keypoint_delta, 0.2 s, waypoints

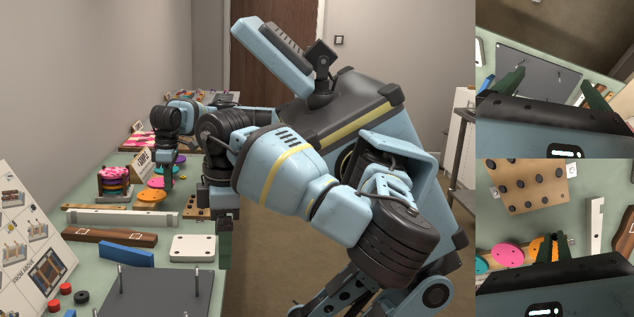R -200 516 1276, 1 100 0, -4 0 -100, 12. L -21 402 719, 0 100 0, 10 0 -100, 110. Base. Camera 604, 0 32 95, 100 -2 0

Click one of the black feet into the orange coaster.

R458501524497499489498499512 L500500500 B500500500
